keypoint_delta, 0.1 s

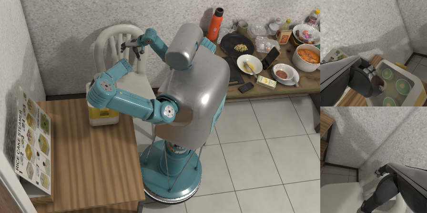R -5 1492 1416, 0 100 0, -88 0 47, 96, tips 15 -12 123, 21 106 124, 4 106 125. L -138 1389 1072, 0 100 0, 100 0 -4, 31, tips 16 -23 125, 24 -69 125, 7 -69 125. Base. Camera 1624, 9 81 57, 99 -12 0

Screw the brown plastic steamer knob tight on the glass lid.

R500500500 L499501500494499488506499509t499501500i500505500m500505500 B500500500
